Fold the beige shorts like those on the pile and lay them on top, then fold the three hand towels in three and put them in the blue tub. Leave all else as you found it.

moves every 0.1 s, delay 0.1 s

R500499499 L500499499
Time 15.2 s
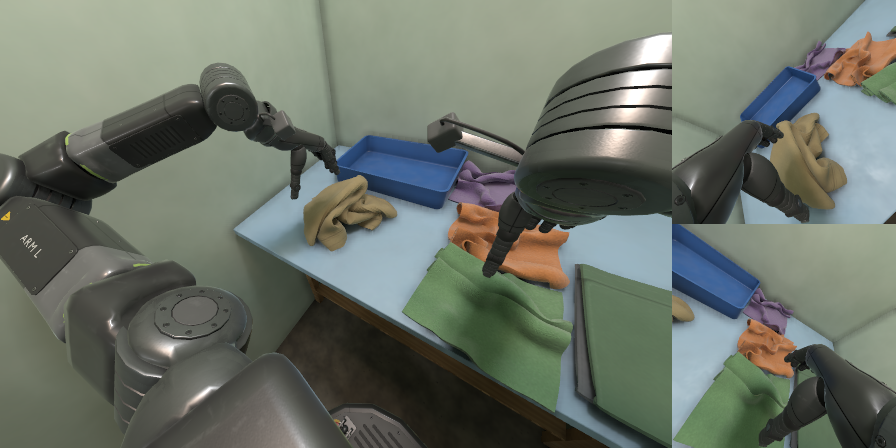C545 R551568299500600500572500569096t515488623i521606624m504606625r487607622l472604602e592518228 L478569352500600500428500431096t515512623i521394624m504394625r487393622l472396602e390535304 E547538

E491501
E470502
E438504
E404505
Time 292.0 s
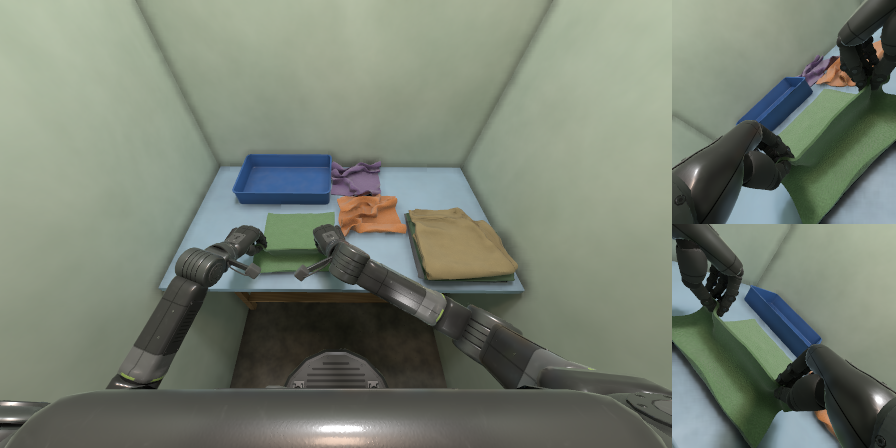C552 R488649340490596525463473589000t515542625i523552626m504552624r488547622l472549609e573622272 L441649339506596526477527406000t514452621i523445626m503445625r487452622l472450609e406624232 E500552

R500520516493500497500e491495512 L501520516492500502500
R500517514494500497500 L500517514493500502500
R501513511495500498500 L501513511495500502500
R501508507497500499500 L501507507497500501500
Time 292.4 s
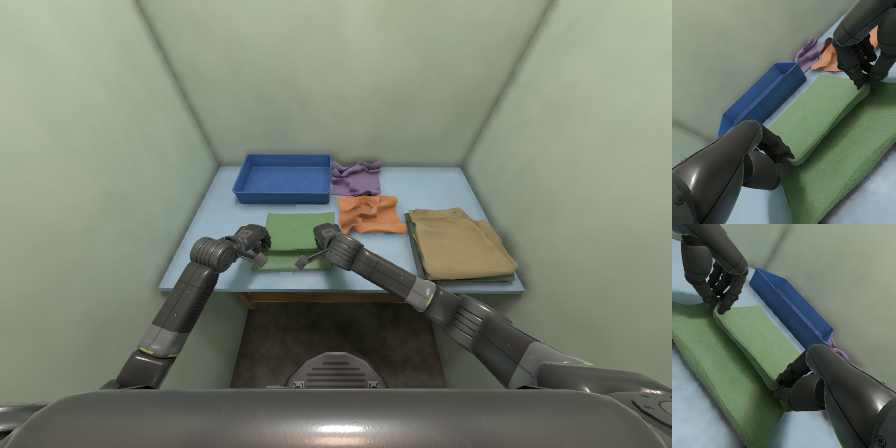C552 R487657345494599515462484591000t515542625i523552626m504552624r488547622l472549609e569620276 L441657345504599515477516404000t514452621i523445626m503445625r487452622l472450609e408625240 E500552

R501503503 L501503503
R501501500
hold
hold
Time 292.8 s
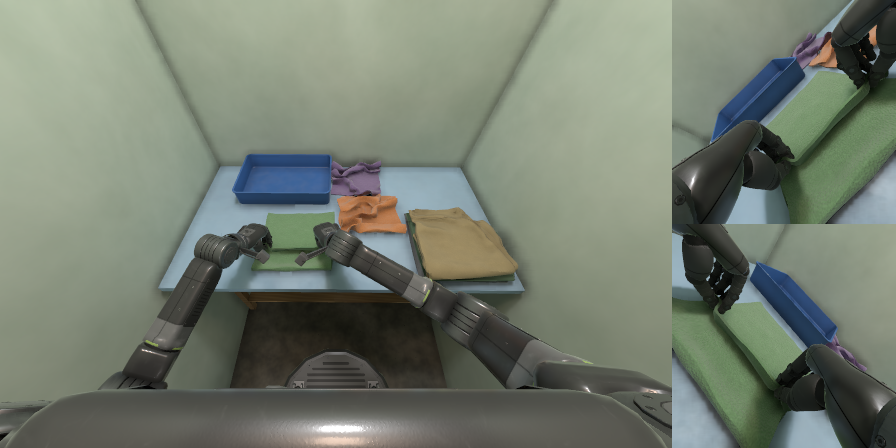C552 R487658347494599513462485591000t515542625i523552626m504552624r488547622l472549609e568620278 L441658346504599514477514404000t514452621i523445626m503445625r487452622l472450609e408625243 E500552

hold
L500499500
R501500501 L500500501
hold
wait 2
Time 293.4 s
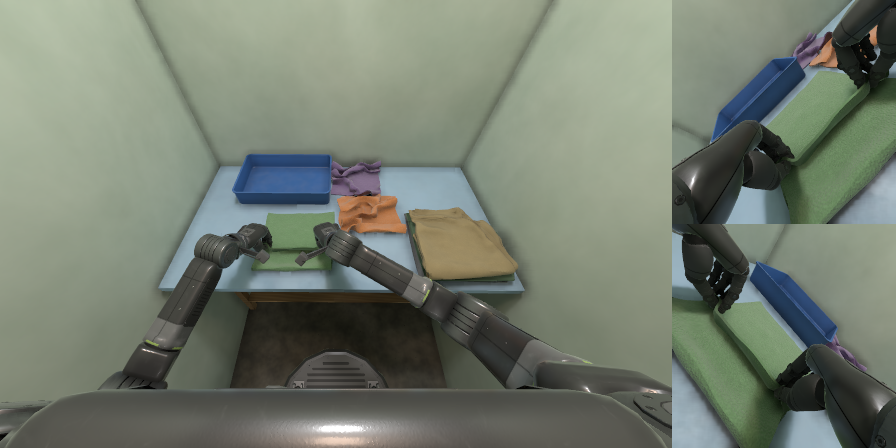C552 R487658347494599513462485591000t515542625i523552626m504552624r488547622l472549609e568620278 L440659346504599514477514404000t514452621i523445626m503445625r487452622l472450609e408625244 E500552

Rt504534482i496479490 Lt505477488
R500499500t503526488i497484493m500494498r500502500l500501501 L501499500t503484492i496515493m502507497r500497500l500498500
R499499500t501507496i498497498m500502500r500507500l500506501 Lt502501500i497503497m501499499r500490501l499492500
Rt500499500i498502500m500501501l500506500 L502499501t501509503i498500499m501499500r500491500
R499499501t500491500i498506499m500507501r500510500l500512500 L502499501t501518503i499494499m501492500r500488500l500488500
R499499502t500494500i498501498m500503501r500504500l500504500 L502499501500500501500t501517504i499498499m501496500r500496499l501495500
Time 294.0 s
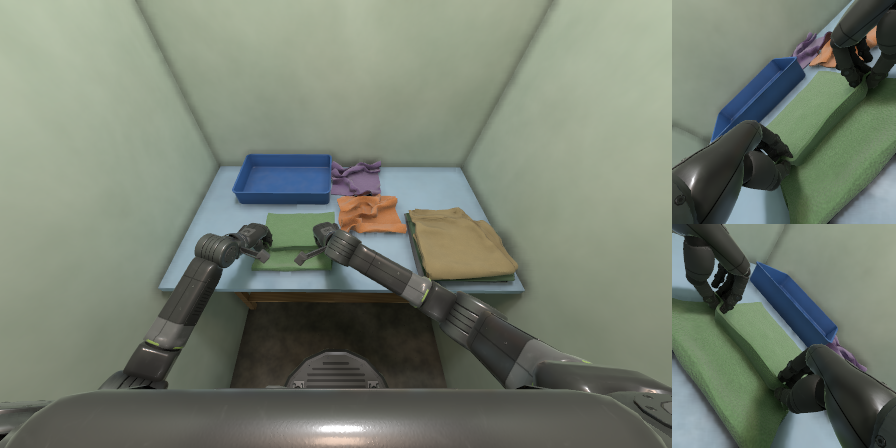C552 R487658347494599513462486591000t515541624i522557627m504554625r488553622l472555609e567620278 L441659347504599514477514404000t514454621i522442626m503444625r487444622l472443609e409625244 E500552

R499499502t499489500i499506498m500508500r500507500l501507500 L502499502t501520502i499494498m501490500r500493500l500493500
R500499502t500497500i500501499m500502500r500502500l501501500 L502498503t500506501i499497499m500494501r500498500l500498500
R500498503t500494500i500506500m500506500r500507500l500507500 L502498503t500505500i499491499m501488501r500492500l500492500
R500498503499500500500t500498500i500503501m500503500r500504500l500504500 L501498503t499500500i499495500r500495500l501495500
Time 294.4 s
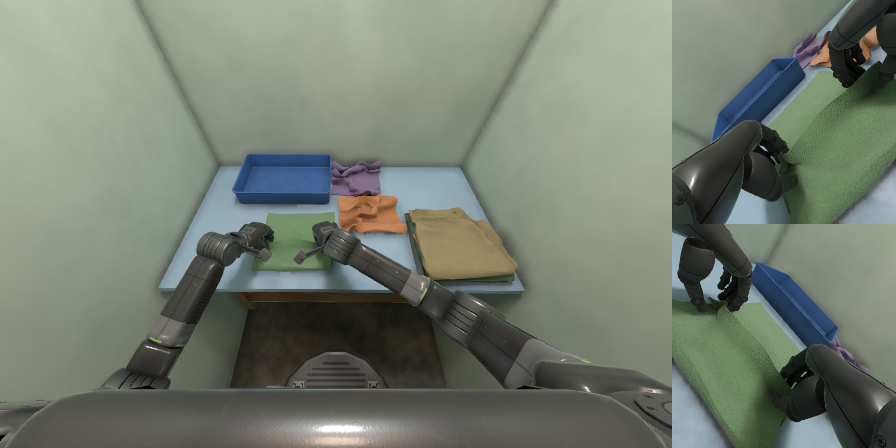C552 R486659348495599513462486591013t515532624i521560625m504560625r488559622l473561609e567619278 L441658348503599514477514404023t515473625i521434625m504436625r487437622l472435609e409625245 E500552

R500498504t500493500i500508501m500508500r500509500l500508500 L501498504t500505499i499491499m501487500r500491500l500491500
R500499504t500498500i500502500m500502500r500503500l500503500 L501498504t500503500i499496500m500492501r500496500l500496500
R500499504t500493500i500506500m500506500r500507500l500507500 L501498505t500505500i499496500m500491500r500495500l500495500
R501498504t500494500i500506500m500506500r500506500l500507500 L501497505
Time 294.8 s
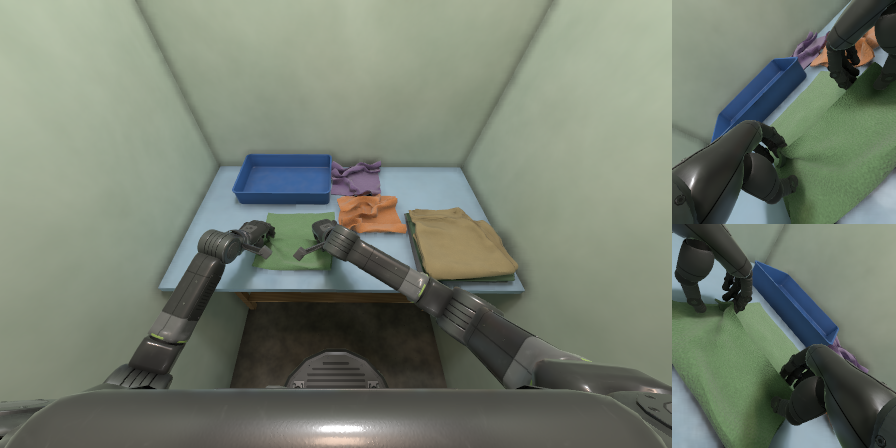C552 R486658350495599512462487592023t515528624i521566625m504566625r488567622l472568610e566619280 L441658349503599513477514404037t515477624i521424625m504425625r487429622l472427609e409625246 E500552

R501494506500501500500t500494500 L501494507499500500500i499501500
R502489509499501500500 L500490509i499503500m500498501
R502481514498502499500 L499481513498499500500i499505500m500500501
R504476518498503499500 L498476517498498501500i500505500m500502501
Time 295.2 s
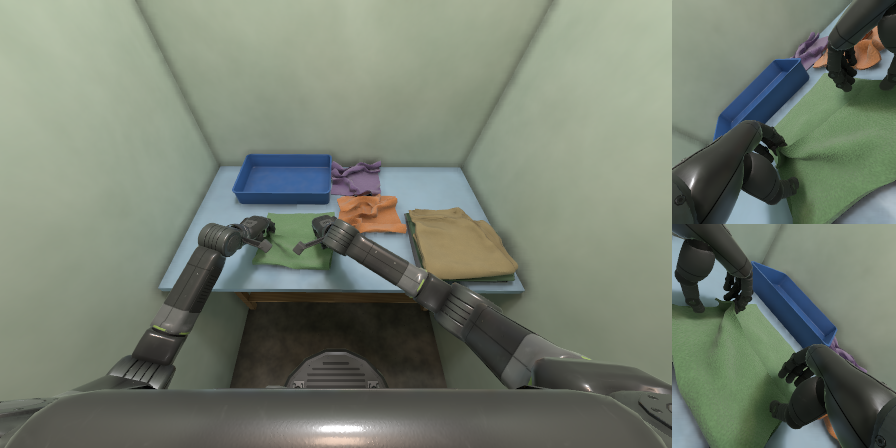C552 R486656353495599512463487592035t515522624i521572626m504572625r487572622l473575610e565618281 L441656353503599512477513404041t515479625i520423625m504422625r487427622l473425609e410624250 E500552

R504480521497503499500 L498480521497498501500i500505500m500503501
R505490523497503499500 L498489524497498501500
R506496526497503499500 L498496527496499501500m500503500
R506499528497503499500 L498499528496498501500i501500500m500503499
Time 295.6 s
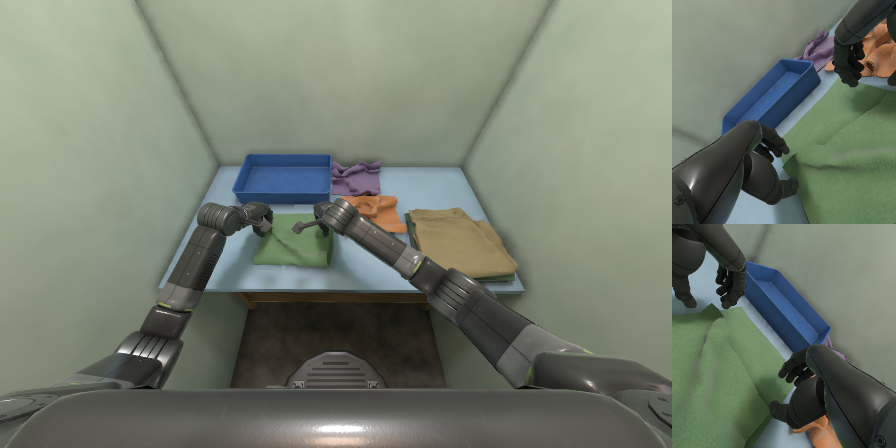C552 R488650361497600508467492594035t515522624i521572626m504572625r487572622l473575610e562613287 L440650361502600508479508403037t515479625i520429625m504425626r487427622l473425609e411622260 E500552

R505500529496503499500 L498500529497498501500
R504501528497503499500e487483517 L498501527497498501500
R504504525498502499500 L498504524497499501500i500499500
R504509522498502499500 L499509520498499501500
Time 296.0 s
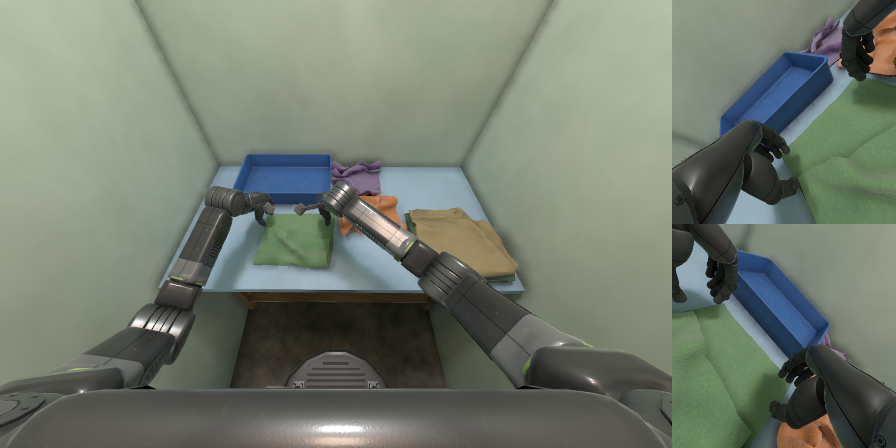C552 R489650372499600503471497596035t515522624i521572626m504572625r487572622l473575610e556607293 L438650372501600503481503402036t515479625i521428625m504427625r487427622l473425609e414618271 E500552

R503513518498501499500 L499513516499499501500
R502515515 L499515513499498501500
R501514510499500500500 L500513509
R501511506e492493505 L501510506
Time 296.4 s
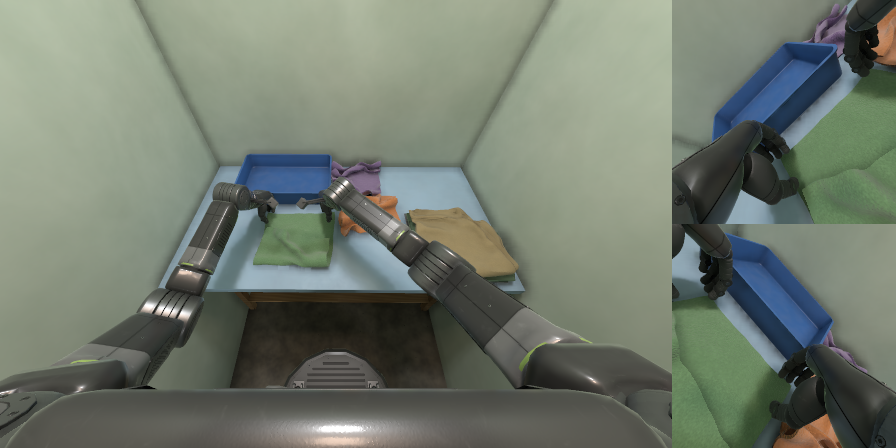C552 R490656379500600500471500596035t515522624i521572626m504572625r487573622l473575610e551603297 L438656378500600500483500401037t515479625i521428625m504427625r487427622l473425609e418615278 E500552

R501505503500501500500 L500505502500500500500
L501501500
hold
hold
hold
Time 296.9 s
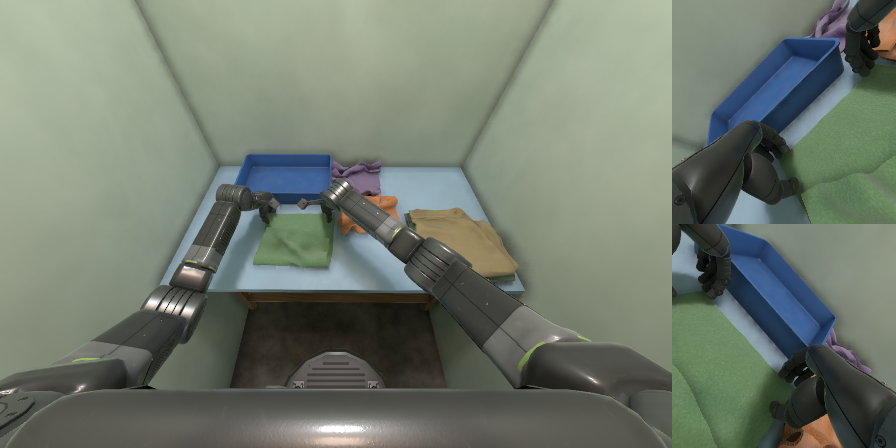C552 R490659381500600499472501596035t515522624i521572626m504572625r487573622l473575610e549601298 L438658380500600500483500401037t515479625i521428625m504427625r487427622l473425609e419614279 E500552

hold
R501498499 L501498499
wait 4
R501501499 L501501499
R501503499 L501503499
R500505499 L501505499
R500505499e500497502 L501505499
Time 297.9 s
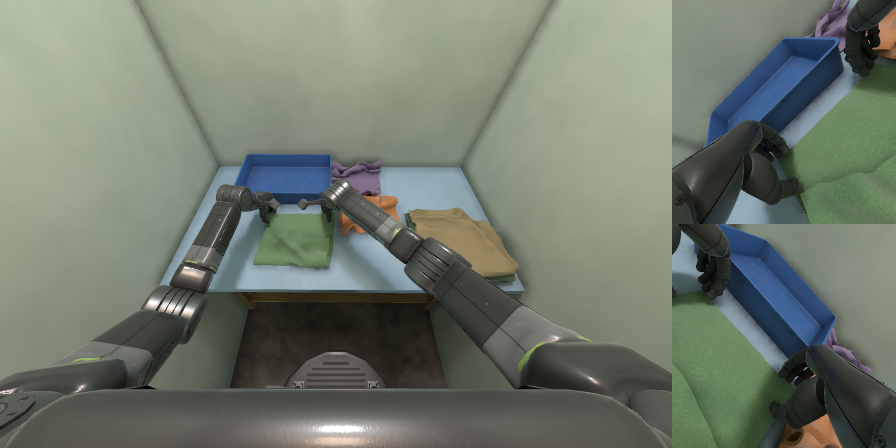C552 R490659381500600500472501596035t515522624i521572626m504572625r487573622l473575610e549601298 L438659380500600500483500401037t515479625i521428625m504427625r487427622l473425609e419615279 E500552

R501505499e502496503 L501505499
R502504499e502496503 L501505499
R501504499 L501504499
R501505499 L501504499
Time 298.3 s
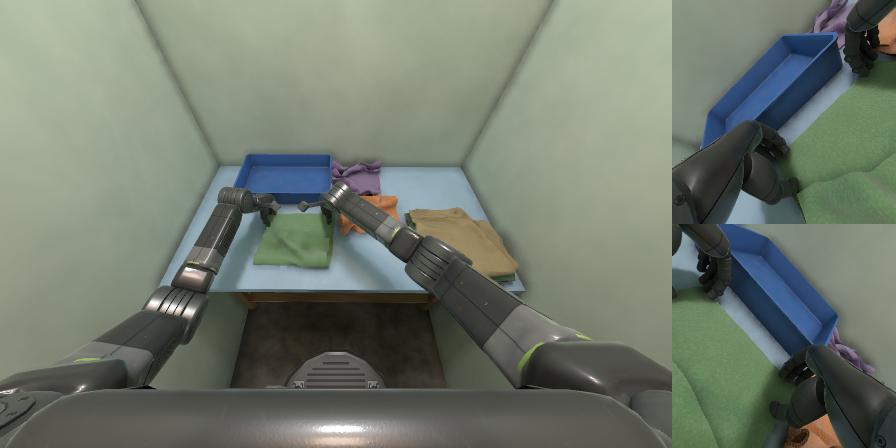C552 R490661381500600500472500596035t515522624i521572626m504572625r487573622l473575610e549600299 L438661380500600500483500401037t515479625i521428625m504427625r487427622l473425609e420615279 E500552

R501505499501499501500 L501505500
R501505499 L501505499
R501499499500500500500 L501498499t500499500
hold
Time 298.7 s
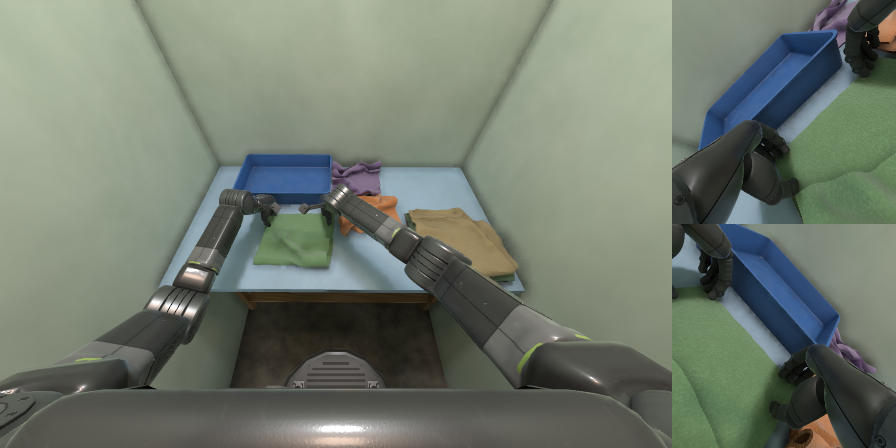C552 R490663381500600501472499596035t515522624i521572625m504572625r487573622l473575610e548600299 L438663380500600500483500401037t515480625i521428625m504428625r487427622l473425609e420615280 E500552

Ri501501500 Lt501499500m500500501
hold
Rm501501500 L500499498i500500501
hold
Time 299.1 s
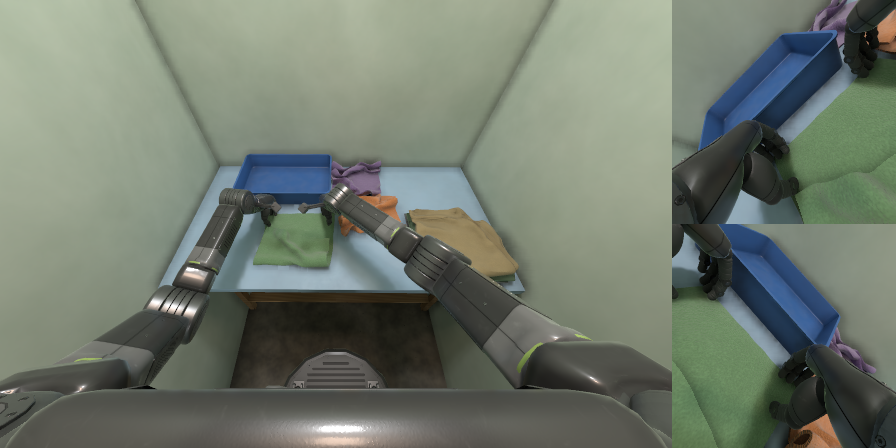C552 R490663381500600500472500596036t515521624i521572625m504572625r487573622l473575610e548600299 L438662380500600500483500401036t515479624i521428625m504428625r487427622l473425609e420615279 E500552

Rr500497500l500498500 Lt500497500i500503500m500502500r500503500l500502500
R501500498t501506499i499496499m500498499r500494500l500494500 L500500498t500494499m500503499r500507500l500507500
R501501497t501515497i499492498m499496499 L500501497t501487498i500506499m500505499
R502501497t502525493i499486497m500493498 Lt502479494i500510497m500506498r500505500l500506500
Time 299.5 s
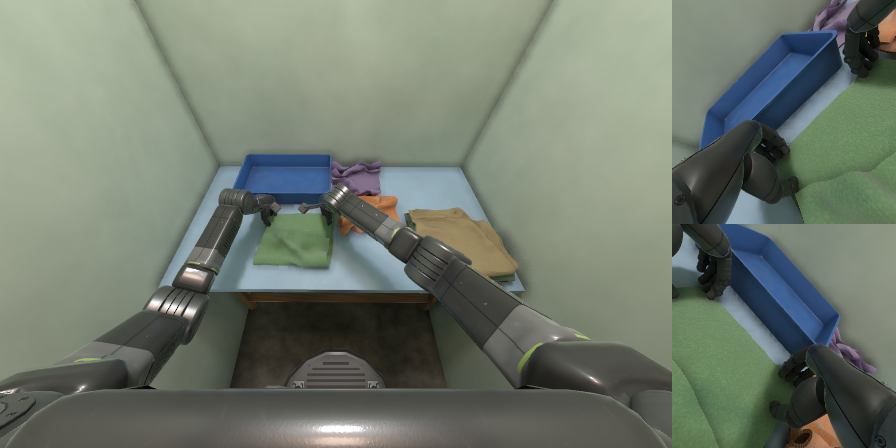C552 R490663381500600500472500596035t515522624i521572625m505572625r487570622l472573610e548600299 L438662380500600500483500401032t515476624i521429626m504429625r487430622l473427610e420615279 E500552

R502501497t503529489i500484496m500491498r500498500l500498500 L501501497t503473491i499515496m500508498r500503500
R502501497t503523490i500486496m500491498r500497500l500497500 L501501497t502477491i499514496m500508498r500503500l500503500
R502501497t502514494i500490497m500493499r500496500l500495500 L500500497i499510497m500507498r500504500l500503500
R502501497t501514494i499489497m500494499r500496500 L500500496t501486494i500511497m500506499r500504500l500504500
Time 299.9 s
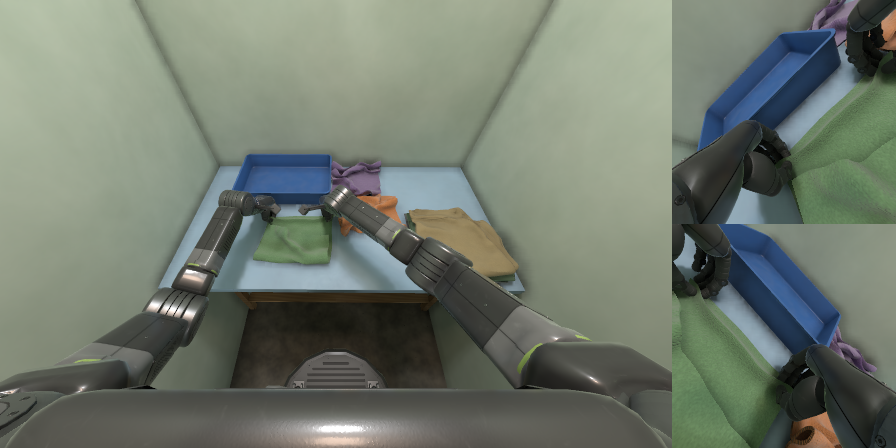C552 R490663380500600500472500596003t517544618i521561623m504564623r488566622l472568610e549601298 L438663379500600500483500401002t517455619i520439623m504437623r487435622l473433610e420616278 E500552

R502501496t501515494i499488497m500494499r500496500l500496500 Li500512496r500504500l500504500
Rt502516493i499486496m500493498r500496500l500496500 L500501497t502484493i500513496m500506499r500503500l500504500
R503502496m500493498 L500501497t502484492i499514496r500503500l500503500
Rt502517492i500485495m500492498r500497500l500497500 L500502496t502483491i499515495m501507498r500503500l500503500
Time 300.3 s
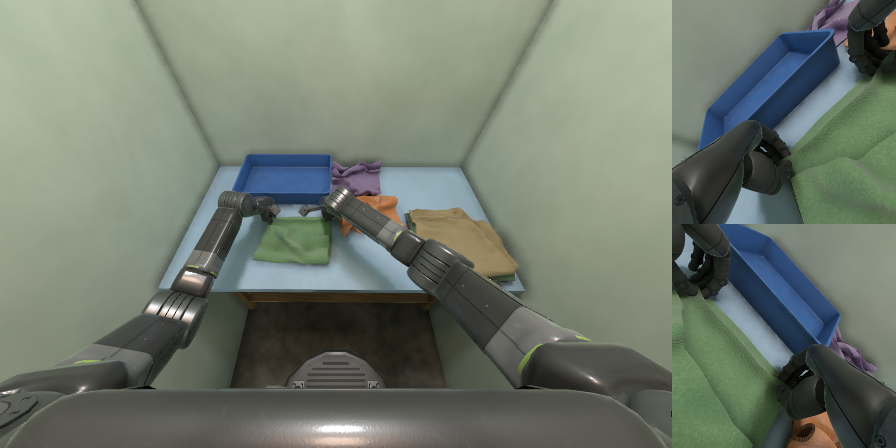C552 R490663379500600501472499596002t517545620i520561624m504562624r488561622l472563610e550602298 L438663378500600500483500401000t517454619i521439624m504440623r487440622l473438610e420616278 E500552

R503503496t502518492i500484495r500497500l500497500 L500502496
R503503496t502518491m500492497 L499502496t502482491i500516495m501507498r500502500l500502500
Rt502519491i499483494r500498500 L499502496
Rt502520490m501491497r500498500l500498500 Lt502481491r500501500
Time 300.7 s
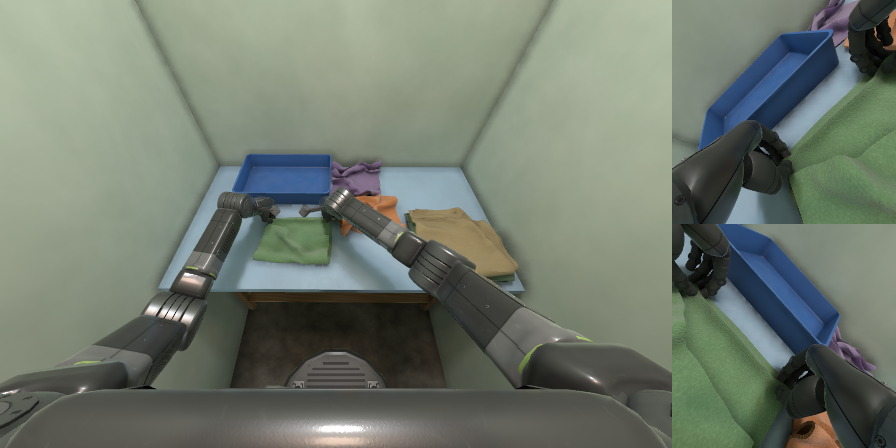C552 R491663379500600501472499596001t517545620i521560625m504561624r488557622l472559610e551602298 L437663378500600501483501401000t517455620i521440624m504441624r487443622l473441610e419616277 E500552

Lt501480490i498517494m500508497r500502500l500502500
R503503498i500482494 Lt501479490
Rm500491497r500499500 Lm500509497r500502500
Rl500499500 Lt502479489l500501500
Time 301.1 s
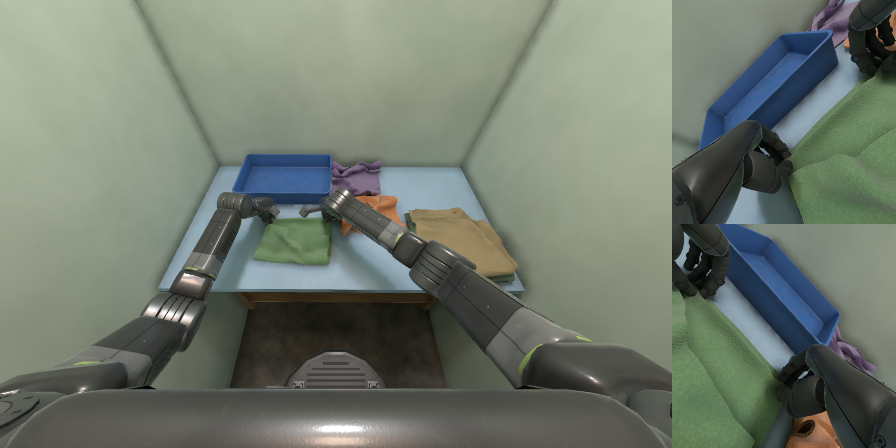C552 R491663379500600501472499596001t517544621i521560625m504560625r488556622l472557610e551602298 L437663377500600501483501401000t517455621i520440625m504442625r487445622l473443610e419617277 E500552

Rt502522489i498482493m500490496r500498500 Lt502478489i500518493r500501500l500501500
Ri498481493l500499500 Lm501509496r500501500l500502500
hold
Li498519493r500501500
Rl500499500 Lt501478488
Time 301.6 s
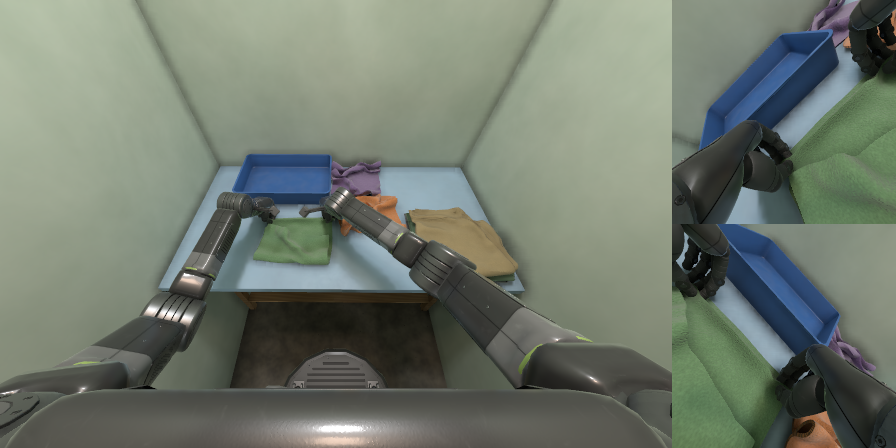C552 R491663379500600501472499596000t517544621i521560626m504559625r487554622l472556610e551602298 L437663378500600501483501401000t518454621i522440625m504442625r487447622l473445610e419616277 E500552

R503499497500500500500t502523488i499481492r500499500 L501499497500500500500m500510496
R503491495502500500500m501490496 L500491495502500500500r500501500
R502479492505501501500 L499479492506500500500t502477488
R501466490509501502500 L500466489509500499500l500501500
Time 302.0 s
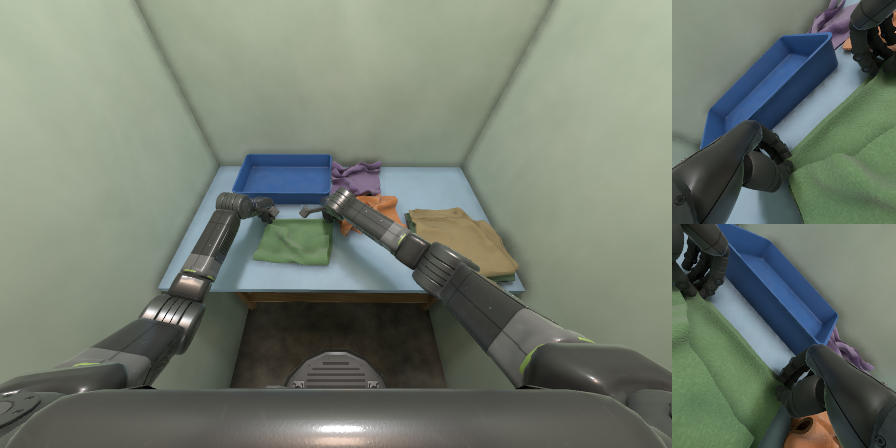C552 R491661377499600502472498596000t516544621i520560626m504559625r487553622l472555610e553603297 L438661376501600502483502401000t517455621i521441626m504443625r487447622l473445610e418617275 E500552

R502460487510500503500i500480492 L500460487510500498500i499520492
R502459486510500503500 L501458486511501498500r500501500
R501459486510500503500 L500458486511500498500m501510496
R500460485510500503500l501499500e518502496 L500458486511500498500
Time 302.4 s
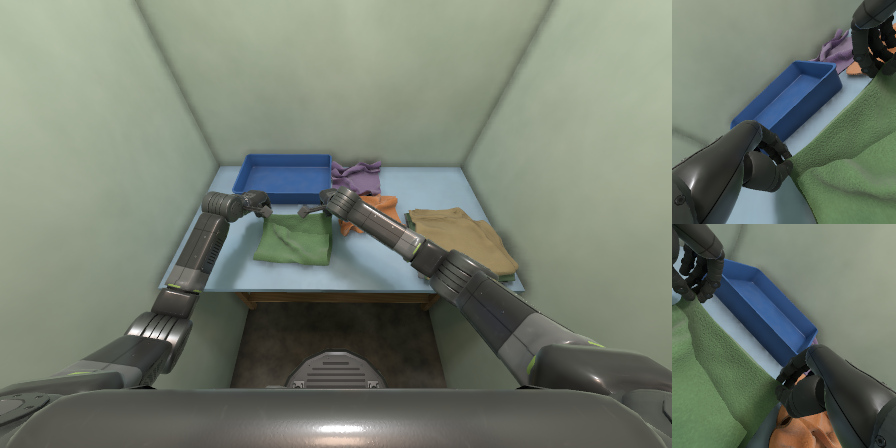C552 R491646373495599516473483595000t517544621i521560626m505558625r487553622l472555610e562606294 L438646372503599516483517403000t517455621i520441626m504443625r487448622l473446610e414619268 E500552

R500460484511500503500e516501496 L500459485511500498500t502476488
R501460484511500503500 L501459485511500498500t502476487
R501459485511500503500 L501459486511500498500l500501500
R501460488510500503500 L501459488511500498500t502476487
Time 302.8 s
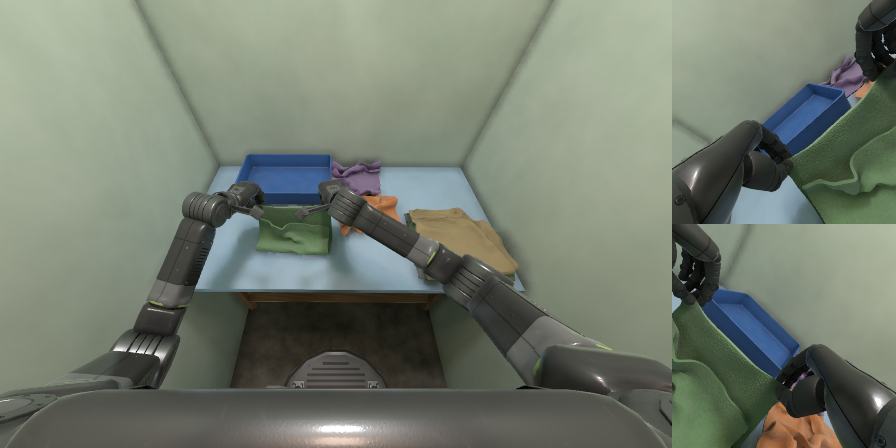C552 R491630368491595531474468591000t517544621i521560626m505558625r487553622l473554610e569607292 L438630367505595531484532406000t517455622i520441626m504443626r487449622l473446610e410621261 E500552

R500460491510500503500 L501459491511500498500
R500459495511500503500 L501459495511500498500
R501458498511500503500r500499500e505493505 L501459499511500498500
R501458501511500503500 L502458501511500498500
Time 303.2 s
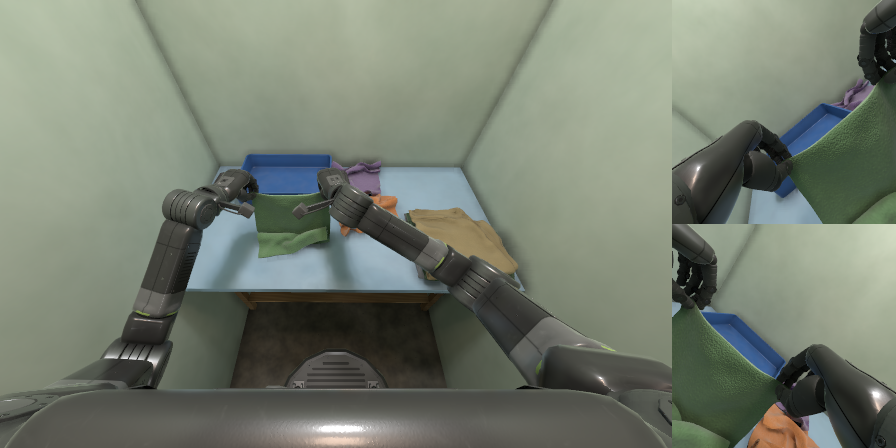C552 R490615366488589544475454586000t517545621i521560626m505559625r487553622l473554610e571607292 L438615365508589545485546412000t517455622i520441626m504443626r487449622l473447610e408621258 E500552

R501459503511500503500 L502458503511500498500
R501459505511500503500 L501459505511500498500r500501500
R501459506511500503500t502523489 L501459507511501498500
R501460507510500503500e501490509 L502460507511501499500
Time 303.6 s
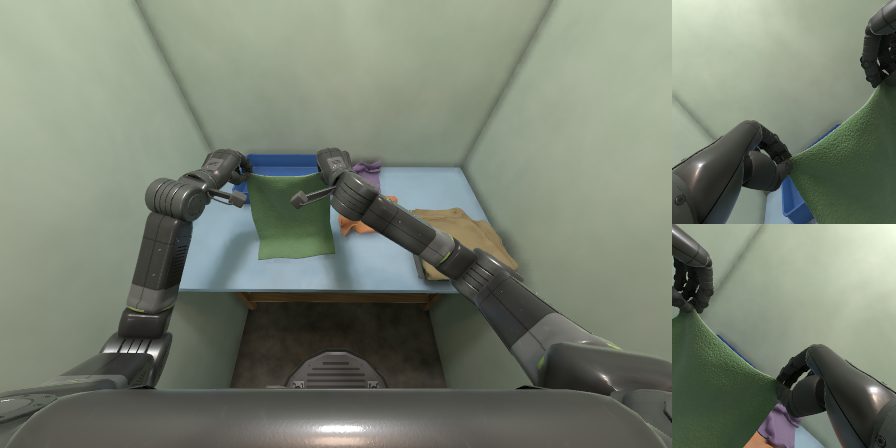C552 R490598368484581556478441578000t517545621i521561626m505559625r487552622l473554610e572604294 L438598367510581558486558420000t517454622i520441626m504443626r487449622l473447610e407620261 E500552

R501461509510500503500e500488510 L501460509510500499500
R501462512509500503500t502523488i499478491m500489495 L501461512509500498500i500521492
R501465514508500502500 L501465515508500498500
R501470516507500502500l500499500 L501470517507500499500t502476487m501511495
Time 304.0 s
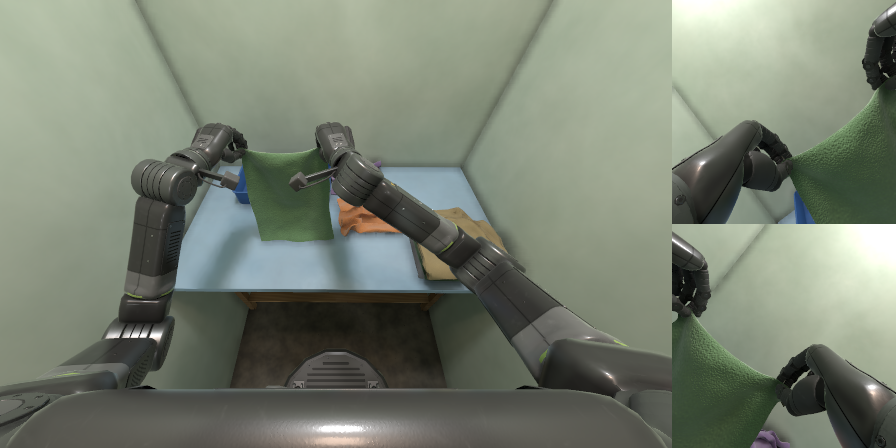C552 R490583373481573566480431570000t516546621i520561626m504559626r487552622l473554610e571600298 L438583372512573567487569428000t517455622i521441626m504443626r487450622l473447610e407617267 E500552

R501476514505500502500 L501476515506500499500
R501483511504500501500 L501482511504500499500t501475487l500501500
R501489506 L501489506
R502494502 L502494502
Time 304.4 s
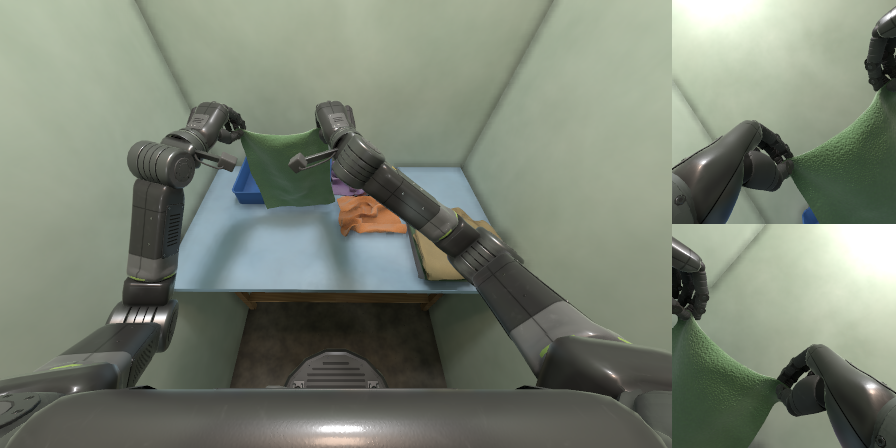C552 R490575378480568571481427565000t516546621i519562626m504559626r487552622l473553610e570596300 L438575378513568572488573433000t518455622i523442626m504444626r487450622l473448610e409613274 E500552

L502498500501500500500r500501500
L501499499t501475486i497521491
hold
hold
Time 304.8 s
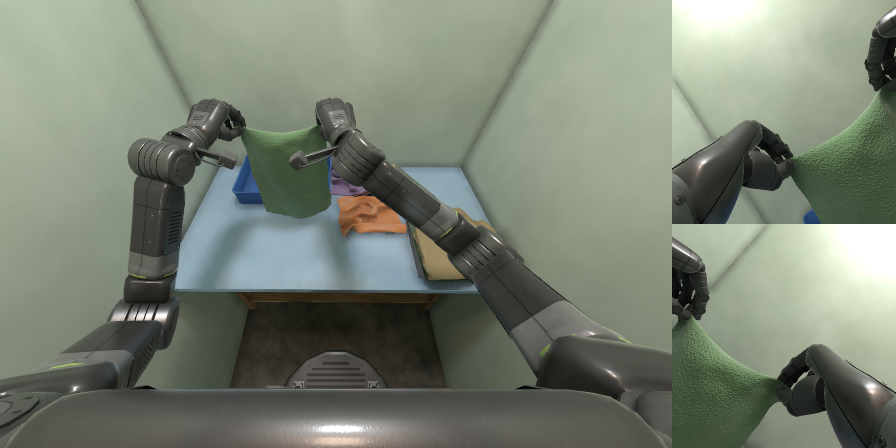C552 R490574379480568571481426565000t516546621i519562626m504559626r487552622l473553610e570595301 L438574379513567573488574434000t518454622i522441626m504444626r487450622l473448610e409613275 E500552

hold
hold
hold
hold
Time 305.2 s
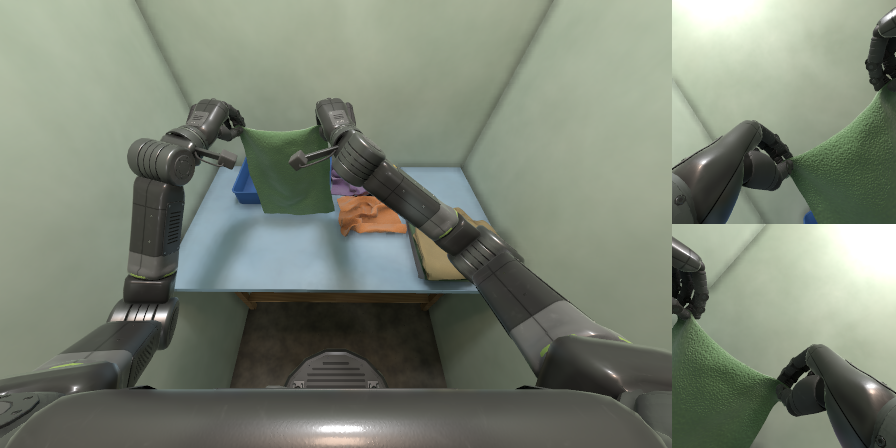C552 R490574379480568571481426565000t516546621i519562626m504559626r487552622l473553610e570595301 L438574379513567573488574434000t518454622i521441626m504444626r487451622l473448610e409613275 E500552

hold
hold
hold
hold
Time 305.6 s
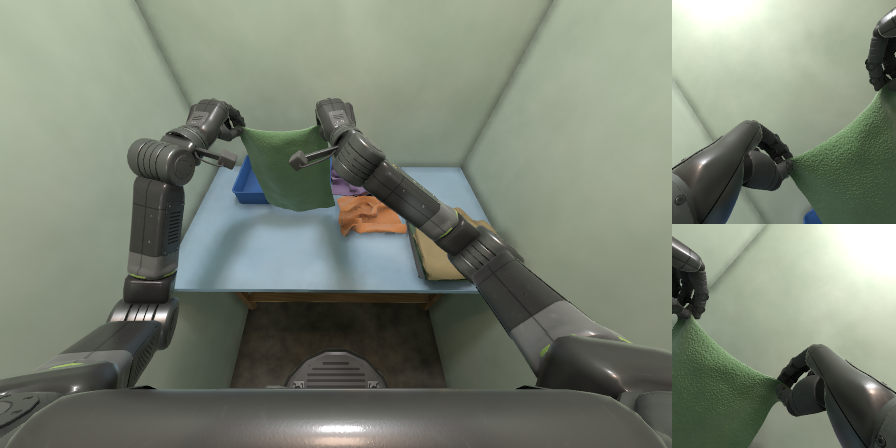C552 R490574379480568571481426565000t516546621i519562626m504559626r487552622l473553610e570595301 L438574379513567573488574434000t518454622i521441626m504444626r487451622l473448610e409613275 E500552

hold
hold
hold
hold
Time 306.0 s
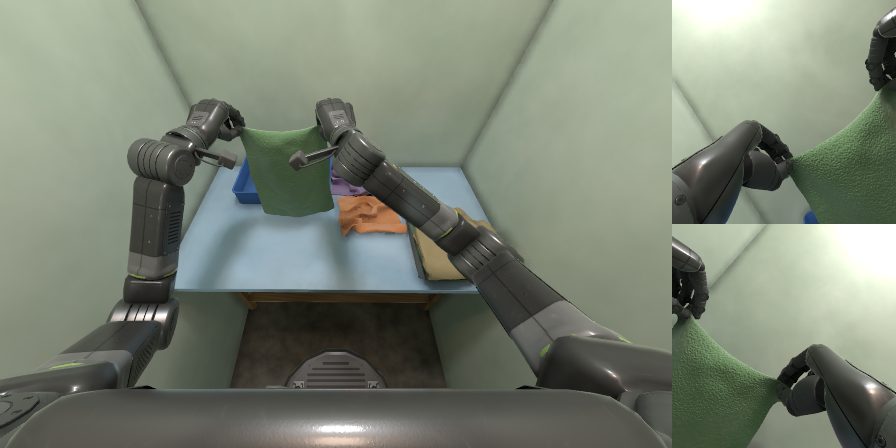C552 R490574379480568571481426565000t516546621i519562626m504559626r487552622l473553610e570595301 L438574379513567573488574434000t518454622i521441626m504444626r487451622l473448610e409613275 E500552

hold
hold
hold
hold
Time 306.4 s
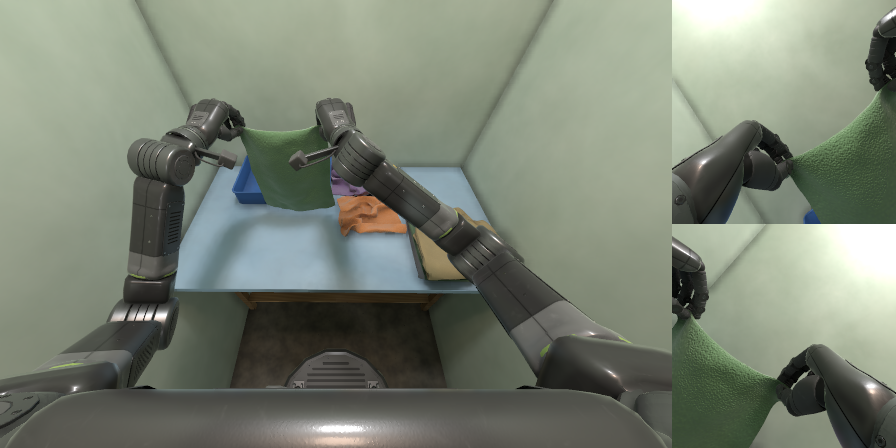C552 R490574379480568571481426565000t516546621i519562626m504559626r487552622l473553610e570595301 L438574379513567573488574434000t518454622i521441626m504444626r487451622l473448610e409613275 E500552

hold
hold
hold
hold
